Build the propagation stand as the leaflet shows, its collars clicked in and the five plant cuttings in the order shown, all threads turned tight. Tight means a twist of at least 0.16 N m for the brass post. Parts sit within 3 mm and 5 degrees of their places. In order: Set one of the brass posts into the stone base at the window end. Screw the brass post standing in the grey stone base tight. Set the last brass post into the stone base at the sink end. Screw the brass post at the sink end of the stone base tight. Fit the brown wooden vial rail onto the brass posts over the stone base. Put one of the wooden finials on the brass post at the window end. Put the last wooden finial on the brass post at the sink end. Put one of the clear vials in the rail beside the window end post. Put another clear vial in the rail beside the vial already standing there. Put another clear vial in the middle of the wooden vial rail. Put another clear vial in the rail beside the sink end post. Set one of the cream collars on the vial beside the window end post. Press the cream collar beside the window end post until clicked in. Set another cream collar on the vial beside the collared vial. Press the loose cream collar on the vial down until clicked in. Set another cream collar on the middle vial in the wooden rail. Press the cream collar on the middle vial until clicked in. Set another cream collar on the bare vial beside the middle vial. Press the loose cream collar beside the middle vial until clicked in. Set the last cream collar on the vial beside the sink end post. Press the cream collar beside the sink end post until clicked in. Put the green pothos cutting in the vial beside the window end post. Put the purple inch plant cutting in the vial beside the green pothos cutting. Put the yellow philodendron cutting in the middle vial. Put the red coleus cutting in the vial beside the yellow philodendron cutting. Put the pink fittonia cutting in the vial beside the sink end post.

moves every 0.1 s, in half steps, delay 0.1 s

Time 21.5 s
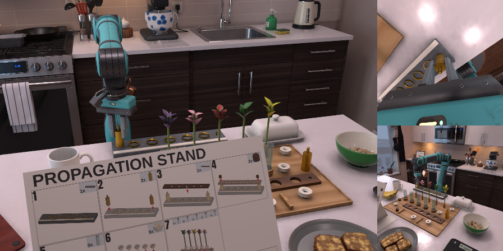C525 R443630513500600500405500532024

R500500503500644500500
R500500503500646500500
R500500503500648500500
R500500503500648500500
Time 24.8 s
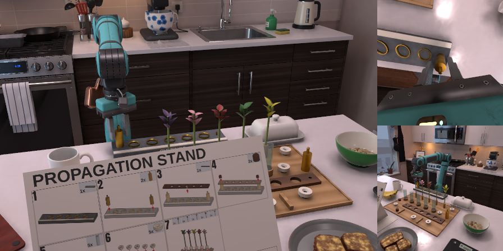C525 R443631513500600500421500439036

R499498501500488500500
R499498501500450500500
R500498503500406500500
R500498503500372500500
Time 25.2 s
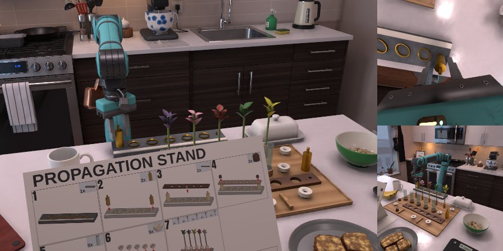C525 R443631512500600500426500433036

R500498503500358500500
R500498503500354500500
R500498503500354500500
R500498503499354499500
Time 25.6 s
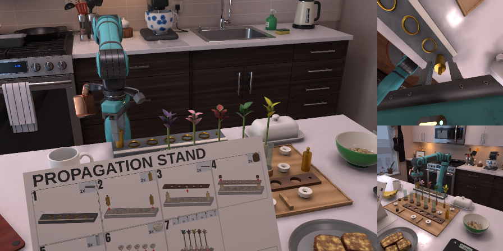C525 R443631513500600500489500401036

R499498501499354499500
R499498501499352499500
R499498501500352500500
R500498503500352500500
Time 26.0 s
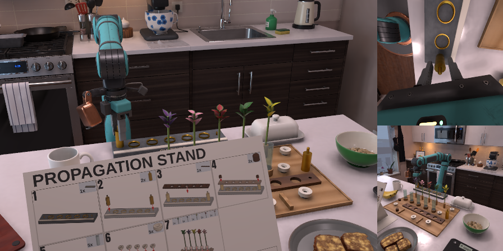C525 R443631513500600500565500424036

R500498503500354500500
R500498503499354499500
R499498501499354499500
R499498501499352499500
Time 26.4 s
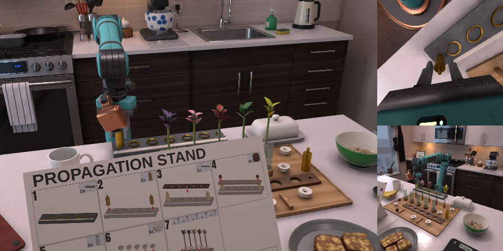C525 R443631513500600500600500495036

R499498501500352500500
R500498503500352500500
R500498503500354500500
R500498503500354500500
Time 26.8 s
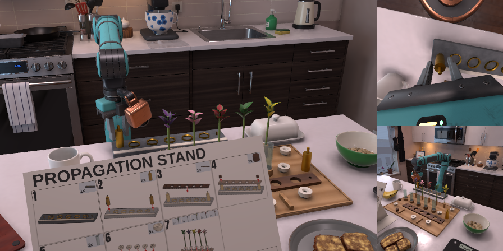C525 R443631513500600500572500569036

R499498501500354500500
R500498500500354500500
R500498500500352500500
R500498500501352501500
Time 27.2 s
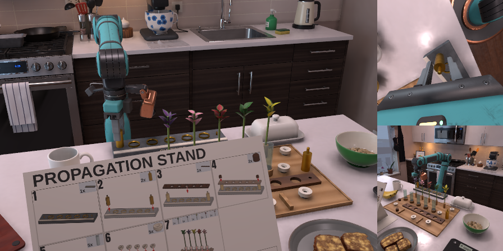C525 R443631513500600499499501600036

R500498503501358501492
R500498503501394501500
R500498503500438500492
hold
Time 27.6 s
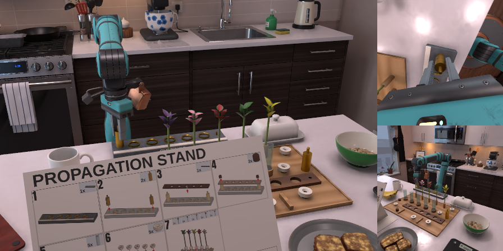C525 R443631513500600500430500571028

R500498500500494500492
hold
R500498500500506500500
R500498500500542500500
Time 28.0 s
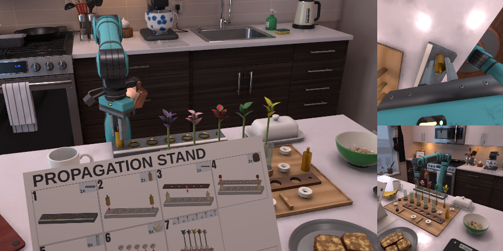C525 R443631513500600500422500563024

R500498500500586500500
R499498501500624500500
R499498501500640500500
R499498501500646500500
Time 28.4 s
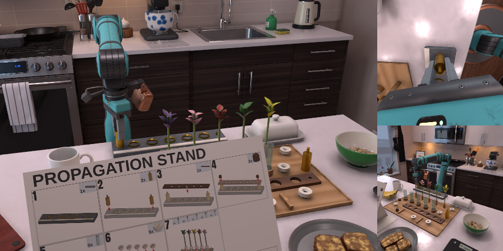C525 R443631513500600500457500590024

R499498501500648500500
R500498503500648500500
R500498503500648500500
R500498503500646500500
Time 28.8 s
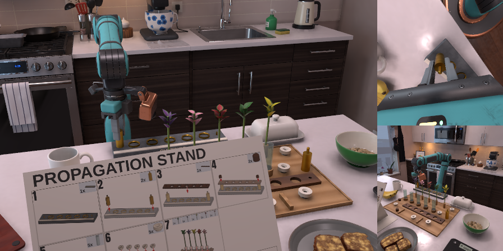C525 R443631513500600500537500593024

R500498503500646500500
R500498503500646500500
R500498503500648500500
R500498503500648500500
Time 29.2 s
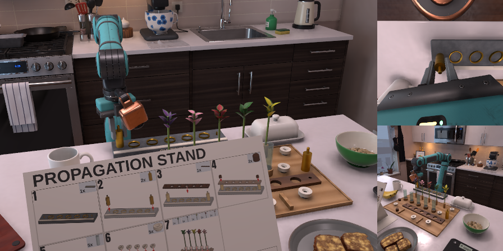C525 R443631512500600500593500538024

R500498503500648500500
R500498503500646500500
R502498504500646500500
R502498504500646500500
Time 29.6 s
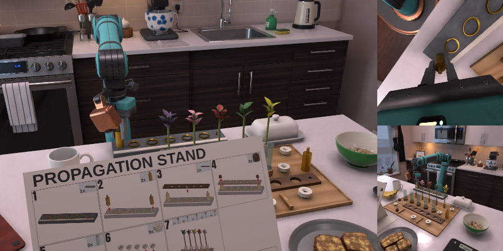C525 R443631512500600500591500458024

R502498504500648500500
R502498504500648500500
R503498503500648500500
R503498503500646500500
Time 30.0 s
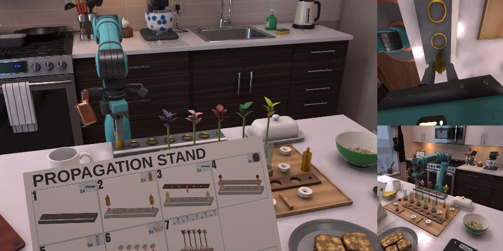C525 R443631513500600500532500405024

R503498503500646500500
R503498503500646500500
R501498501500646500500
R501498501500614500500
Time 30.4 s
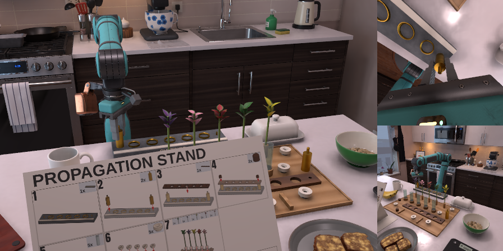C525 R443631513500600500453500412024

R501498501500570500500
R501498501500530500500
hold
hold
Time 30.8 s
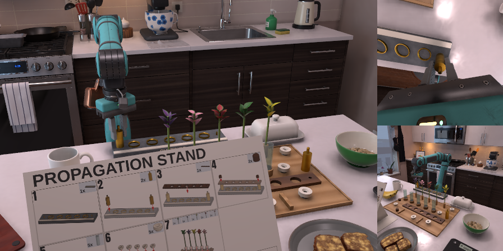C525 R443631513500600500422500438024

hold
R501498501500500500512
hold
hold
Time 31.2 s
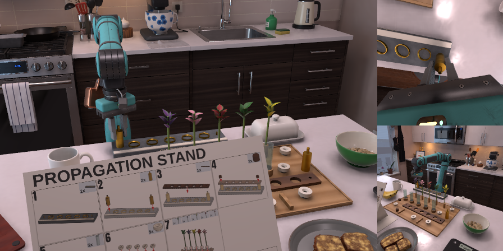C525 R443631513500600500421500438036

hold
R500498503500486500500
R500498503500444500500
R500498503500402500500
R499498501500370500500
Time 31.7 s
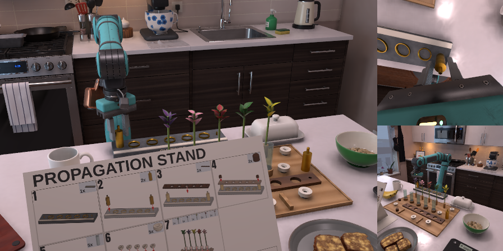C525 R443631513500600500426500433036

R500498500500358500500
R500498500500354500500
R500498503500352500500
R500498503500352500500
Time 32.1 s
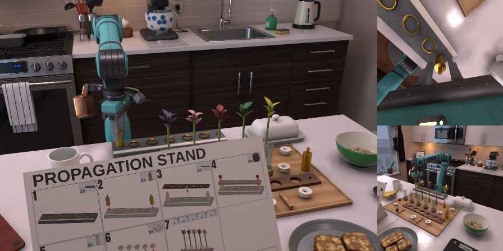C525 R443631512500600500491500400036

R500498503499354499500
R500498503499354499500
R499498501499354499500
R499498501499352499500
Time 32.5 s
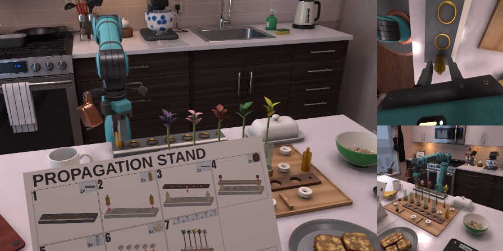C525 R443631513500600501566500425036

R499498501499352499500
R500498503500352500500
R500498503500354500500
R500498503500354500500
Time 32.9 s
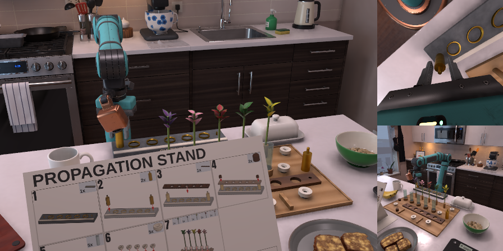C525 R443631513500600500600500497036

R499500501499354499500
R499498501499354499500
R499498501500354500500
R500498503500352500500
